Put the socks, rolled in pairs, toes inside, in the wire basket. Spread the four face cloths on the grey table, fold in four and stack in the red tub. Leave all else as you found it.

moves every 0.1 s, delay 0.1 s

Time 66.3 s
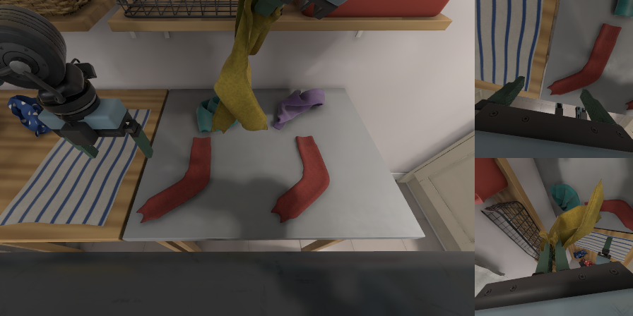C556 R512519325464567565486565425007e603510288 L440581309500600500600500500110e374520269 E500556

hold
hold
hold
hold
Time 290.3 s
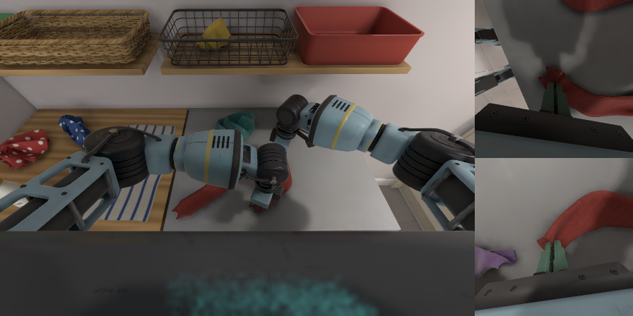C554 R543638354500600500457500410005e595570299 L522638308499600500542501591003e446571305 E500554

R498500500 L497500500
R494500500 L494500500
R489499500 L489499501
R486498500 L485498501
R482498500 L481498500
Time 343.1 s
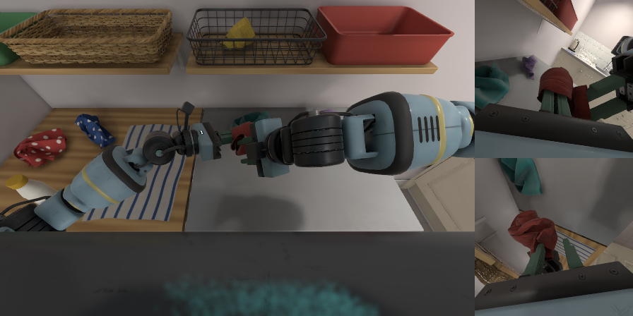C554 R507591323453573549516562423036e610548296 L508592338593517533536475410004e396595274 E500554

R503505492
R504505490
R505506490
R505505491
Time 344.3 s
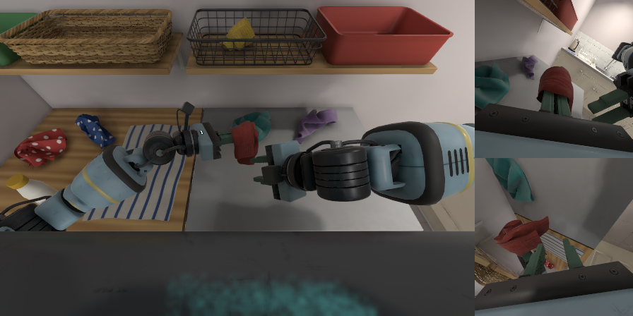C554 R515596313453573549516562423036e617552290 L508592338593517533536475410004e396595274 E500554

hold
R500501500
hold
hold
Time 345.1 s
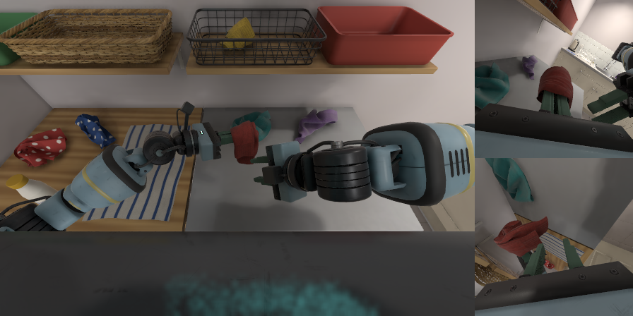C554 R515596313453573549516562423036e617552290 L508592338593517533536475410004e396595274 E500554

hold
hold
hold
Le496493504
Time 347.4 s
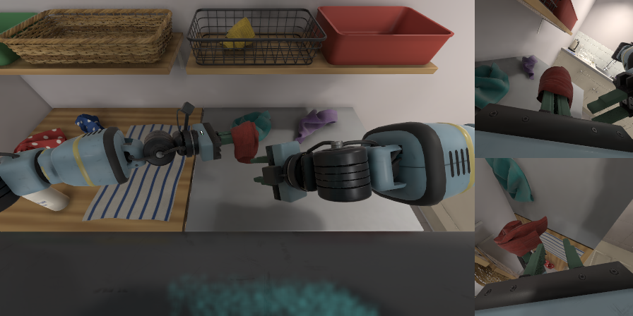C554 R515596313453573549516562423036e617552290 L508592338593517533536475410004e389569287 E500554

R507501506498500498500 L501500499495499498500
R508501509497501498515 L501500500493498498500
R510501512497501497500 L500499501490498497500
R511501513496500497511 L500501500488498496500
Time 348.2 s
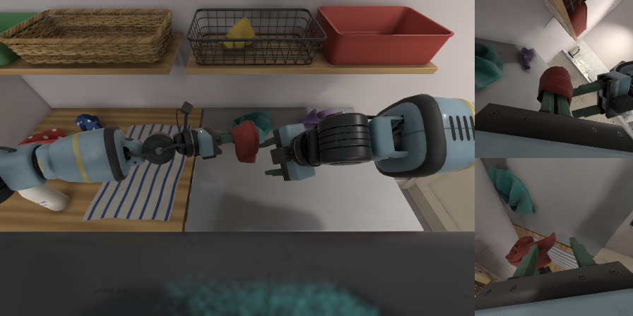C554 R522597323459581542520552417061e621547288 L508592338593518533537446424004e389566289 E500554

R502501513496500496500 L500500500484497494500
R501501513496500497507 L500501500484497494500
R500502515496500496500e490492508 L500499500484497494500
R499502516495500496507 L500500500484497494500
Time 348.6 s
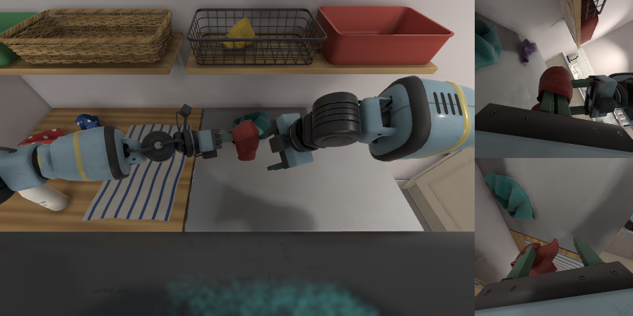C554 R523598329464586536523545414075e618544290 L508592338593517533535426442004e389566289 E500554

R498502516495500496500 L500500501485497494500
R498502516495500496507 L500500500486498495500
R499502515495501496500 L500500500487498495500
R499501514495501496508 L500500500488498496500
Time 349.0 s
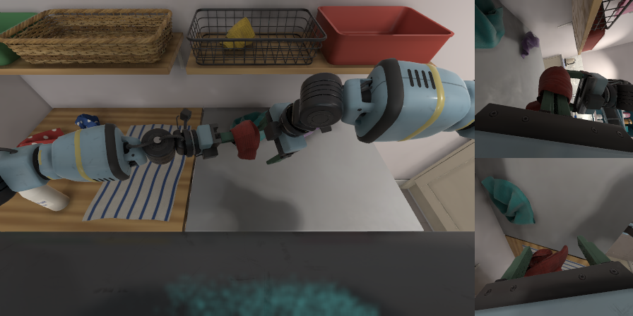C554 R523599336469591529525537411089e613542295 L508592338593517533530413462004e389567289 E500554

R498501512496500496500 L500501500490498497500
R499501510497500497507 L500500500492499497500
R499502507498500498500 L500500500494499497500
R500501505 L500500499496499499500
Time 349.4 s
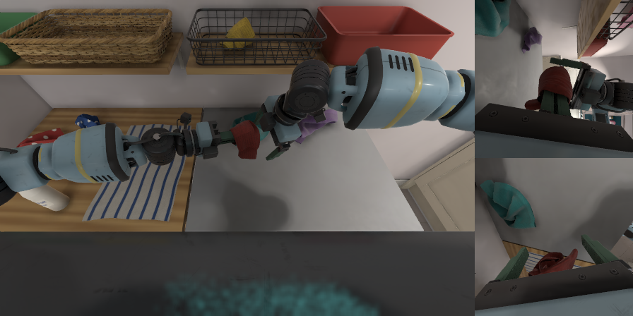C554 R522599341474594523526530408104e607541298 L508592338593517533526407476004e389567288 E500554

R500500502499500499500 L500500499
hold
hold
hold
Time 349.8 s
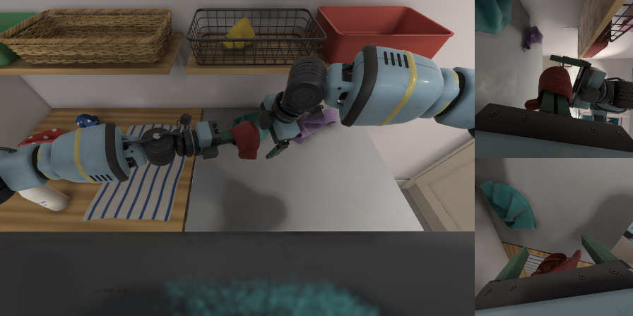C554 R522599342475594522527529408104e606541299 L508592338593518533526406478004e389566289 E500554

hold
hold
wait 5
R496500499
R492501498
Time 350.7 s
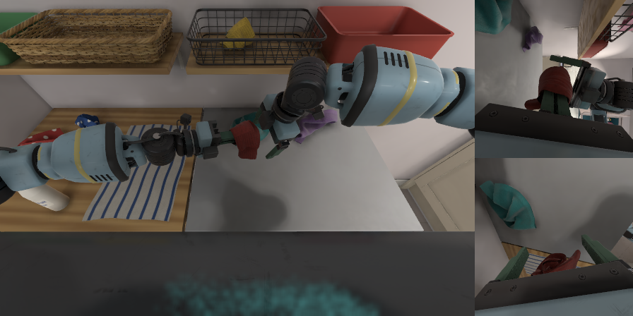C554 R522599342475594522527529408104e606541299 L508592338593518533526406478004e389566289 E500554

R488501496
R485500494
R483500494
R483500495
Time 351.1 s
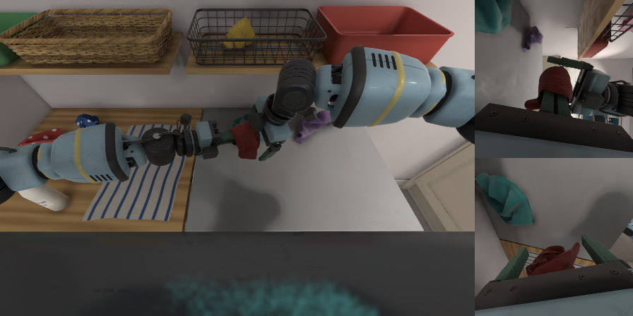C554 R516599340475594522527529408104e602541301 L508592338593518533526406478004e389566289 E500554

R487500496
R491500497
hold
R499500499
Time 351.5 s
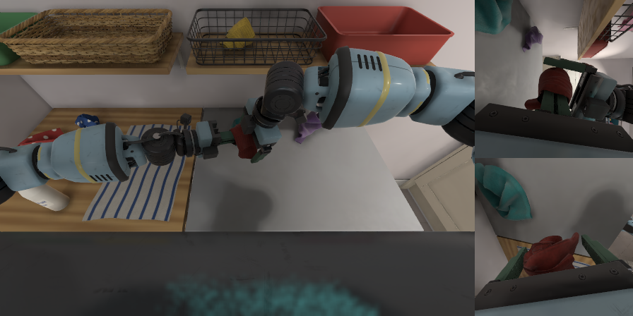C554 R511599338475594522527529408104e598541303 L508592338593518533526406478004e389566289 E500554

hold
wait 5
R499500501501500500487
R499500501501500500474
R499500502
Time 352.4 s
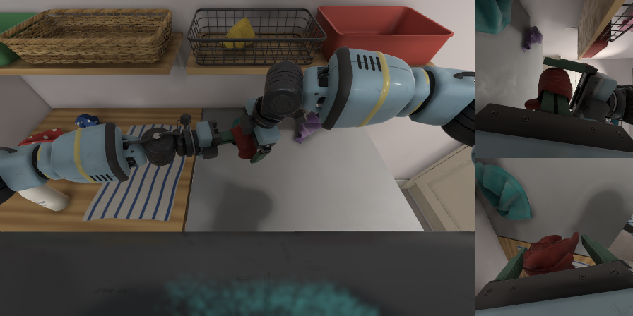C554 R511599338475594523527529408102e597541303 L508592338593518533526406478004e389566289 E500554

R499500503500499500490
R499500503500499500490
R498499504500500500490
R498499504500500500490
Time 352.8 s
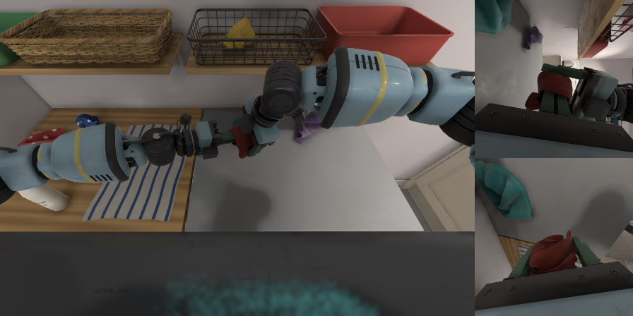C554 R510599339475594523528529408068e597541303 L508592338593518533526406478004e389566289 E500554

R499499503500500500490
R499500502500500501490
R499500501500500501490
R500500501500500500490
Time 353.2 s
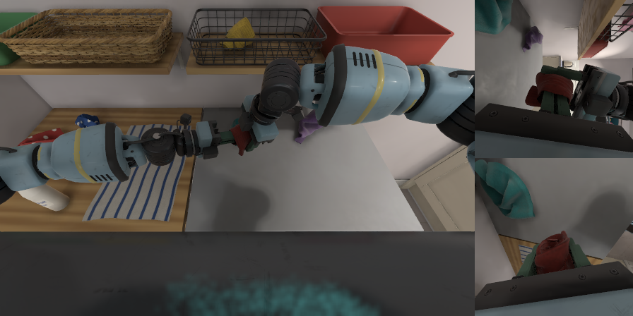C554 R510599341474594523527530409049e596541303 L508592338593518533526406478004e389566289 E500554

hold
hold
hold
R500500499500500500490
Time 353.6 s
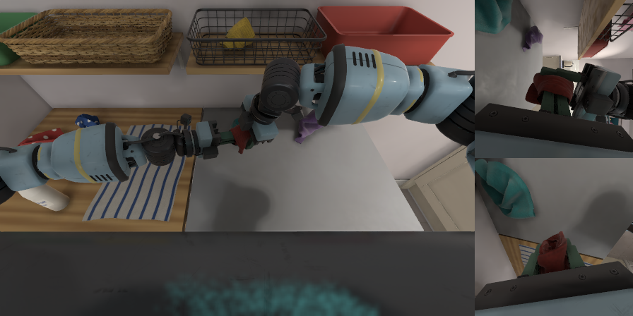C554 R510599341474594523527530409039e596541303 L508592338593518533526406478004e389566289 E500554

hold
hold
hold
R500501499500500500490
R500501499500500500490
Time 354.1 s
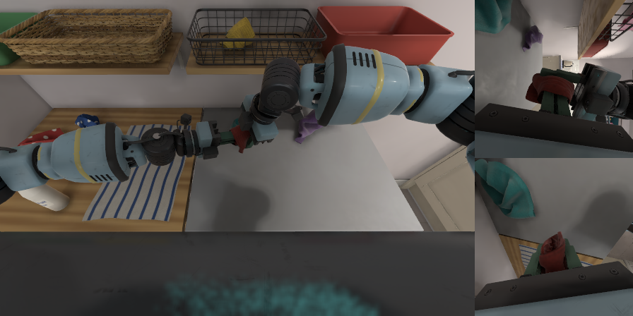C554 R510599341474594523527530409034e596541303 L508592338593518533526406478004e389566289 E500554

R500500499500500500490
R500500499500500500490
R500500500500500500490
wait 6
R501500499500500500510
R501500499500500500505
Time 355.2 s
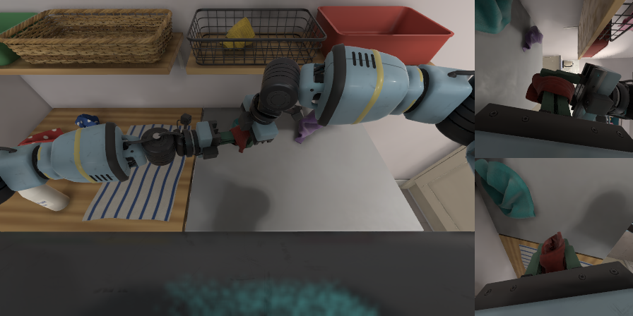C554 R510599341474594523527530409032e596541303 L508592338593518533526406478004e389566289 E500554

R500500499
hold
R500501499500500500504
hold
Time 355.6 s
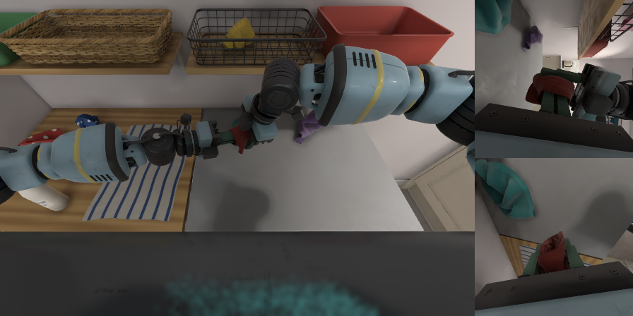C554 R510599341474594523527530409038e596541303 L508592338593518533526406478004e389566289 E500554

hold
hold
R501500500
R502500500
R503500501
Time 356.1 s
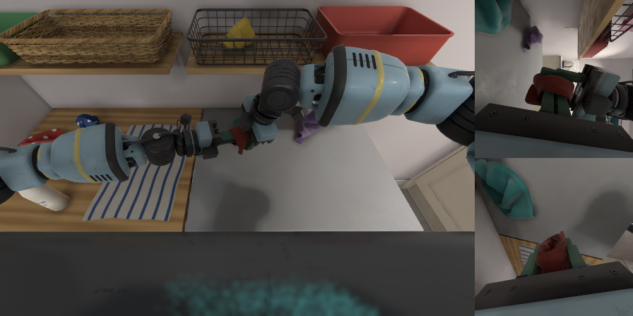C554 R510599341474594523527530409042e596541303 L508592338593518533526406478004e389566289 E500554

R503501501
R503501501
hold
hold
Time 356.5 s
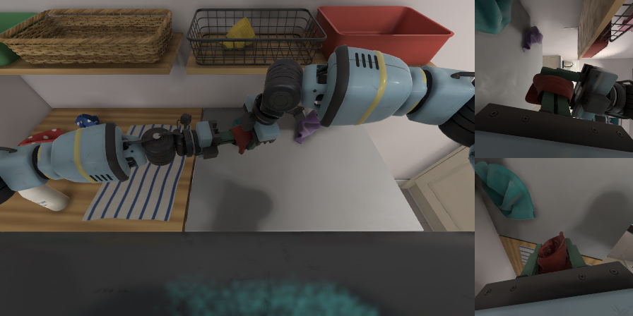C554 R511599341474594523527530409042e597542303 L508592338593518533526406478004e389566289 E500554

hold
R500500500500500500490
R500500500500500500490
R500500500500500500494
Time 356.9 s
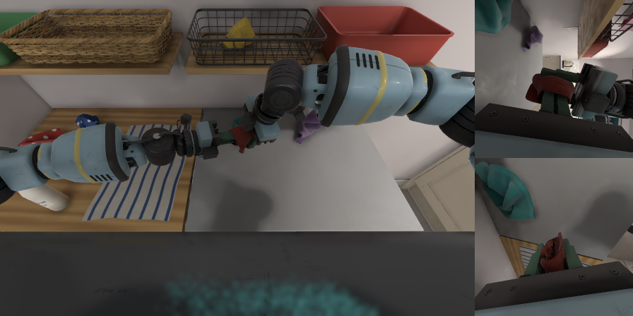C554 R511599341474594523527530409033e597542303 L508592338593518533526406478004e389566289 E500554

hold
R500500499499500500490
hold
hold
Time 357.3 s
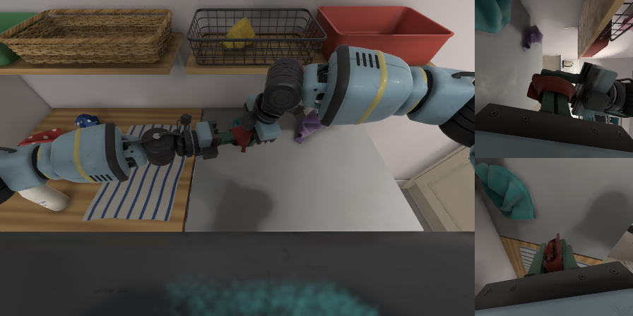C554 R511599341474594522527529408025e597542303 L508592338593518533526406478004e389566289 E500554

R499500499500500500490
hold
R499500498
hold
R499500498501499500491
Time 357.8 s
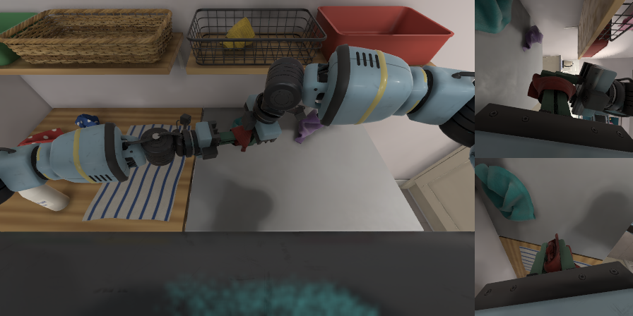C554 R512599341474594522527529408020e597542303 L508592338593518533526406478004e389566288 E500554

hold
hold
hold
hold
R498500498500500500504
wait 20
R498500498500499501490 L500499502
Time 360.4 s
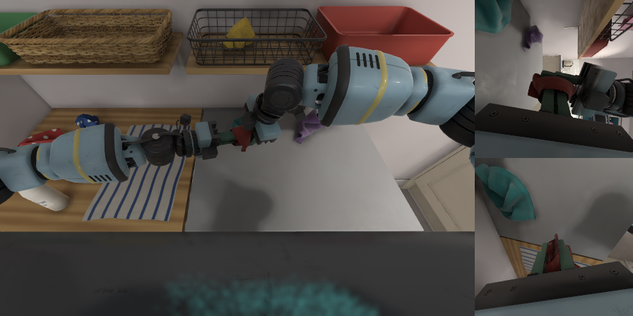C554 R512599341475594523527530408018e597542303 L508592338593518533526406478004e388566288 E500554

L499499501
R499500498500500500492 L498499501
R499500499500500500492 L498499501
R499500499500499500492
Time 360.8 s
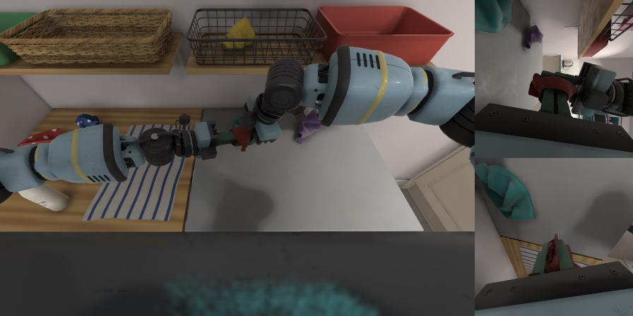C554 R511599341474594523527530408015e598542303 L507592337593518532526406478004e388566288 E500554

L499499502500499499510
L499499502500499499505
R500501499
hold
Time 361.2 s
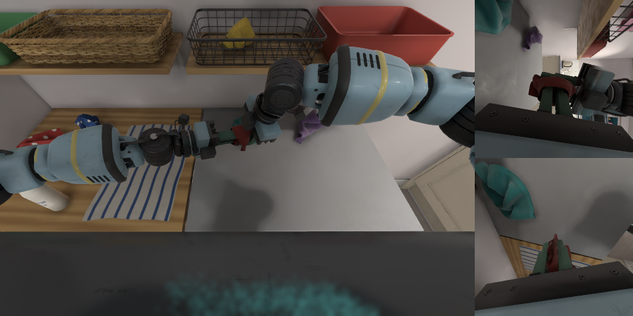C554 R511599341474594522527530408014e598542303 L507592338593517533525406478007e388567288 E500554

L501500500501500500500
L500500500506501502500
L499500500511502504500
L499500500513502505500
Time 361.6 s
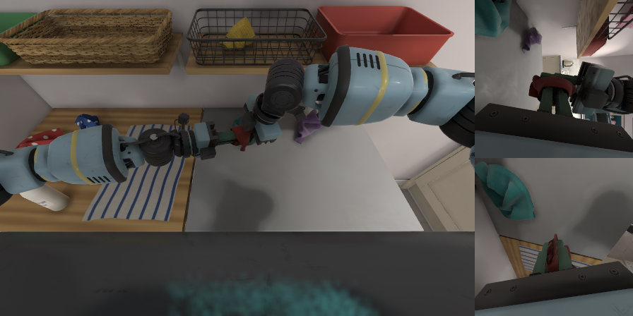C554 R511599341474594522527530408014e598542303 L507592338593517533527408472007e388567287 E500554

L499500500514502505500
L499499500514503505500
L499499500514503505500
L499500500514502505500
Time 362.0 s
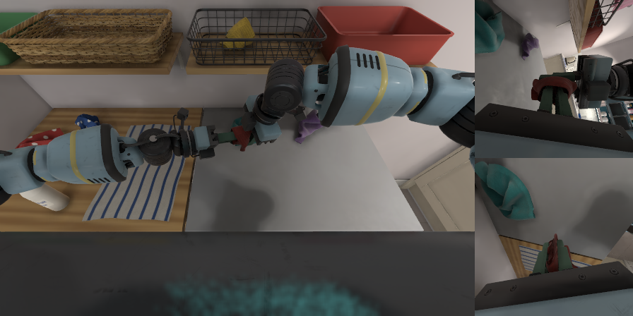C554 R511599341474594523528530409014e598542303 L506592338593517533532419452007e387567287 E500554

L499500499514502505500
L499499499514503505500
L499499500514503505500
L499500500514502505500
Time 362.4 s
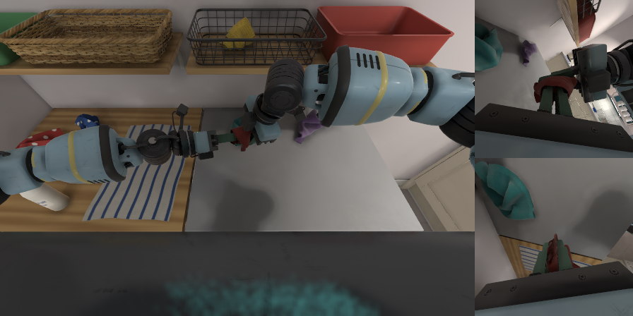C554 R511599341474594523528530409014e598542303 L506592337593517533536434434007e387567287 E500554

L499500500513502505500
L499499500508502503500
hold
L500500500
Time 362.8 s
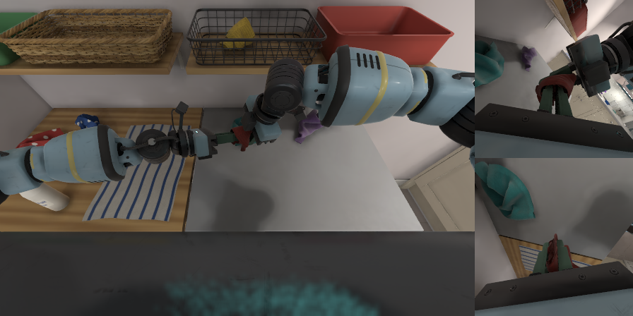C554 R511599341474594523528530409014e598542303 L506592337593518533537447424007e387566287 E500554

hold
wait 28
L499500499504500501500
L497499499507501502500
L496499499508501503500
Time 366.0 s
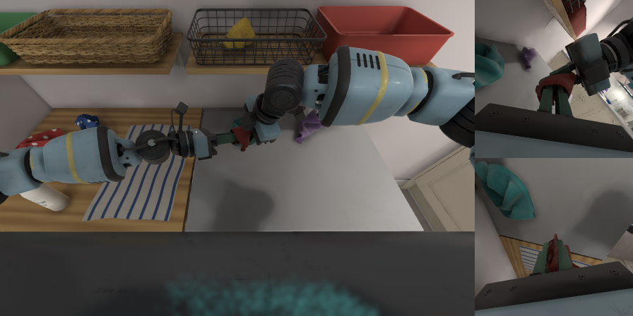C554 R511599341474594523528530409014e598542303 L505592337593517533537450422007e386567286 E500554

L496499498508501503500
L496499498509502503500
L495500498509502503500
L494499498507501503500
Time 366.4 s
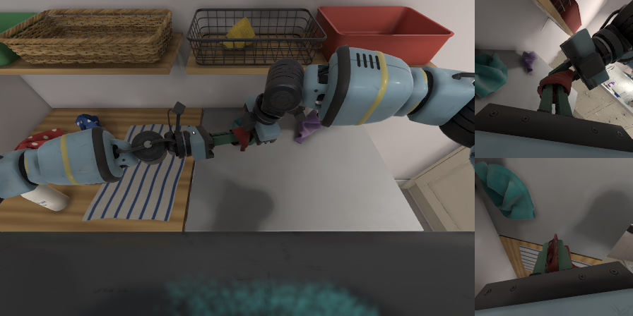C554 R511599341474594522528530409014e598542303 L504591337593517533537462415007e385567285 E500554

L493499498506501502500
L493499497506501502500
L492499497504501502500
L491497497504501502500
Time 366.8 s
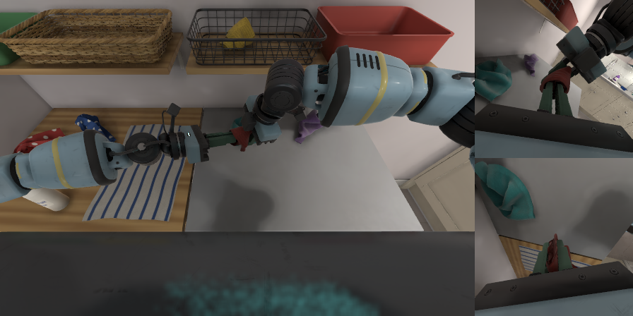C554 R511599341474594522528530409014e598542303 L500591335593517533537472411007e383567282 E500554

L491499496504501501500
L490499496503501501500
L490498496502500501500
L490497497
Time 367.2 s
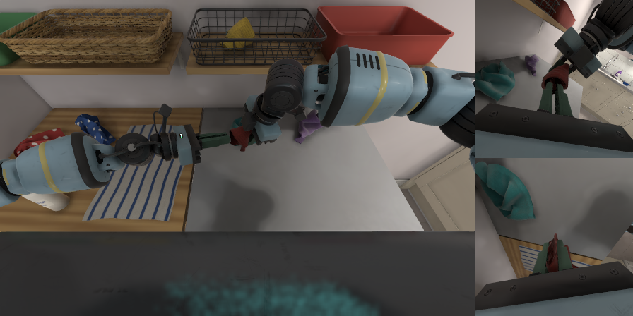C554 R511599341474594522528530409014e598542303 L496590334593518533536477410007e379568279 E500554

L491498497
L494499498
L498500499
hold
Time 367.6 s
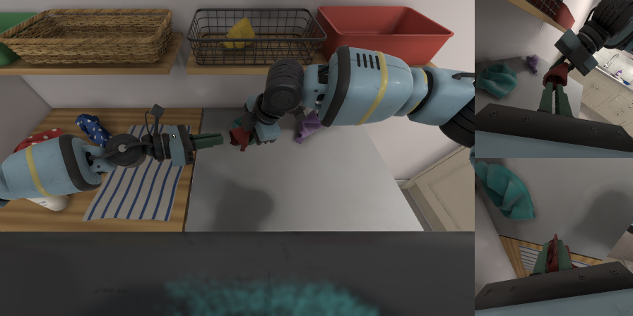C554 R511599341474594523528530409014e598542303 L493589333593518533537478410007e377568275 E500554

hold
R501495500
R502489501
R504481502
R506474502
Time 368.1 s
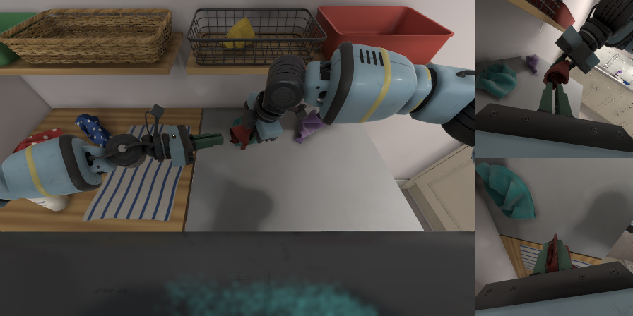C554 R512597341474594523528530409014e598541303 L493589333593518533537478410007e377568275 E500554

R508467503
R510462504
R511459505e505478495
R511456505500501499500
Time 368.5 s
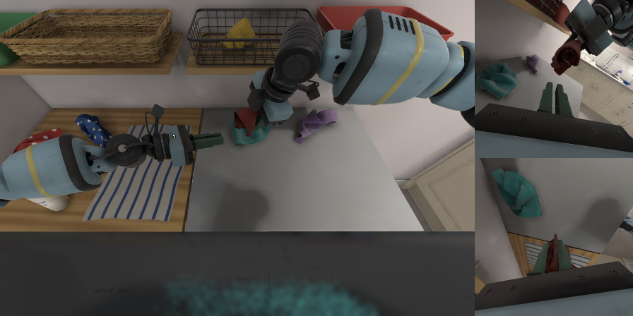C554 R515583342474594523528530409014e601535301 L493589333593518533537478410007e377568275 E500554

R511455505
R512459506
R513461507
R513462508
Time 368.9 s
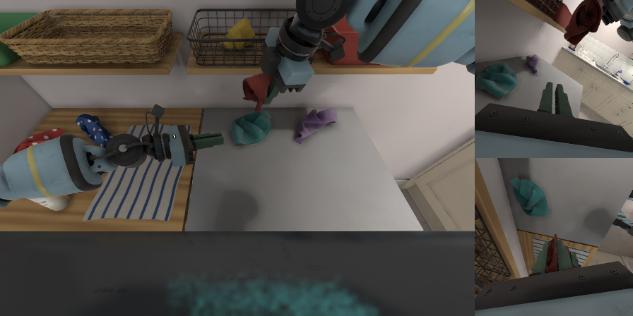C554 R520564345474594523527530408014e602526299 L493590333593518533537478410007e377569275 E500554

R515463511504501499500e502481494
R517462515509503498500e506480491
R520462519513504498500e507482490
R522461523516505498500
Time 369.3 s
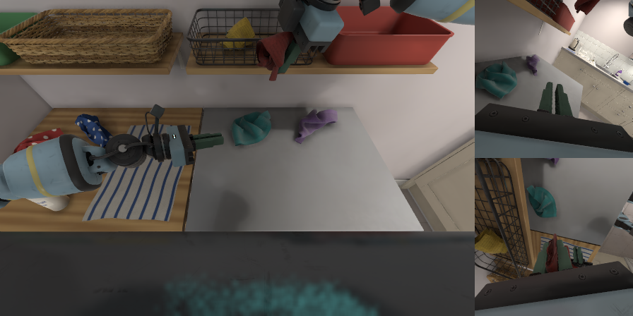C554 R527547349476593529526535410014e604518296 L493589333593518533537478410007e377568275 E500554

R521463526517506498500
R519469528516505497500
R514476529513504498500
R509485529509503499500
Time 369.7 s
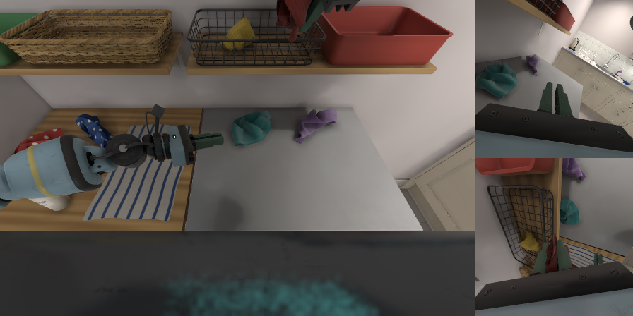C554 R536531360483584552521555419014e606512293 L493590333593518533537478410007e377569275 E500554

R504494532505501499500
R500501535e483499509
R497506540
R496506543
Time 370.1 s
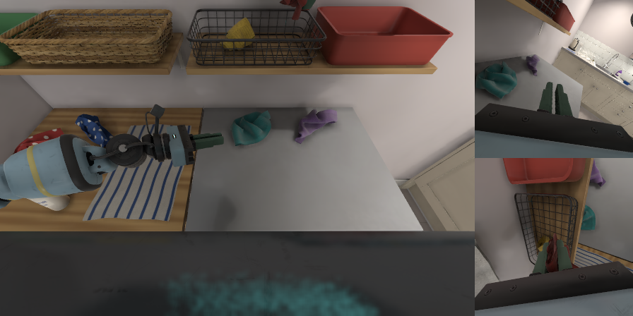C554 R539527374485580559520561423014e601511295 L493589333593518533537478410007e377568275 E500554

R496508543
R496510540
R496512535
R496514528
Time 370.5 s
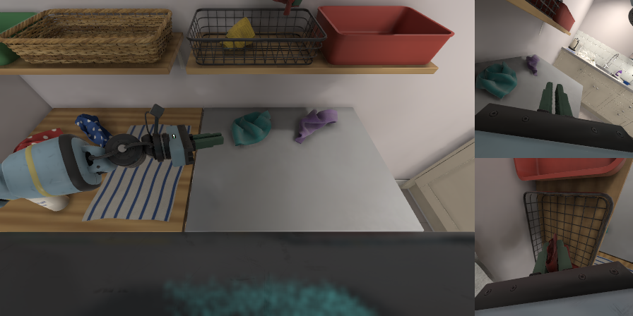C554 R538531393485580559520561423014e587514301 L493589333593518533537478410007e377568275 E500554

R496522523
R496527519
R497527515
R498520510
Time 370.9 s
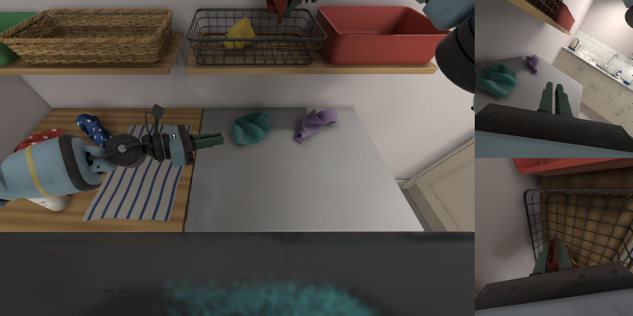C554 R536540404485579559520561423014e577520305 L493589333593518533537478410007e377568275 E500554

R498511505
hold
hold
hold
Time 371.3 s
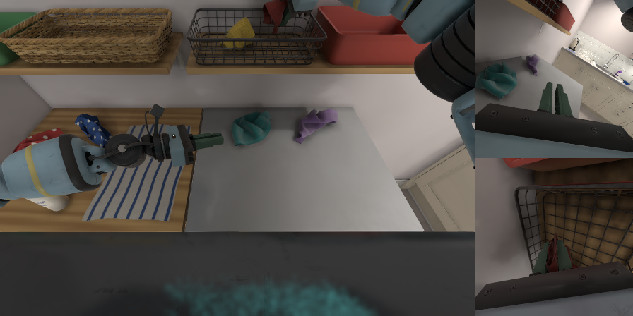C554 R536545406485579559520561423014e575523306 L493589333593518533537478410007e377568275 E500554

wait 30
R500501500
R500502500
R501504501
R501505501
